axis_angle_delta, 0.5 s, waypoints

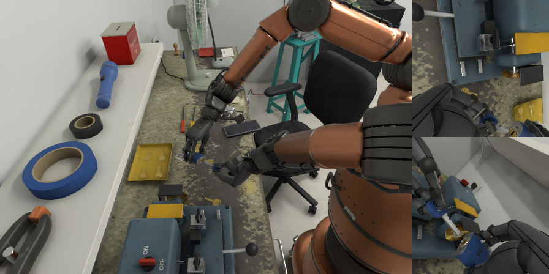R 617 -103 189, 15 24 -96, 67 68 28, 38, tips 8 24 106, 21 74 107, 2 75 110, -8 34 56. L 555 -36 196, 76 -61 -21, 0 -33 94, 1, tips 13 -31 104, 20 -45 105, 6 -44 105, -8 -36 47. Camera 546 473 768, 5 -75 -66, -100 -1 -7

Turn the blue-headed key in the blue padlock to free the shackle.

right position: 0.1 -0.1 0.1; rotation: -0.99 0.08 0.09 0.5; gripper: 2.4; thumb: 0.2 2.2 -0.6; index: 0.0 -0.8 0.0; middle: 0.0 -1.2 -0.1; ring: 0.0 0.0 0.0
left position: 0.4 -0.8 -0.2; rotation: 0.05 0.28 0.96 2.6; gripper: 0.0; thumb: 0.1 -1.4 -0.5; index: -0.2 0.8 -0.3; middle: -0.2 0.8 -0.4; ring: 0.0 0.1 0.0
